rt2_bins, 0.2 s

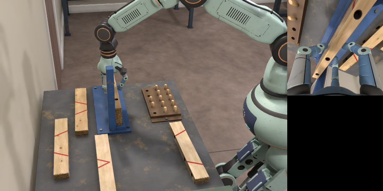R 588 -112 103, -5 0 -100, 99 16 -5, 43, tips 0 -30 147, 25 15 146, -25 15 146. Base. Camera 488 1095 876, -2 -83 -56, -100 2 1

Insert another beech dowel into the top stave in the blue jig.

0 128 128 141 128 128 128 177 128 128 128 128 128 128 128 128 128 128 128 128
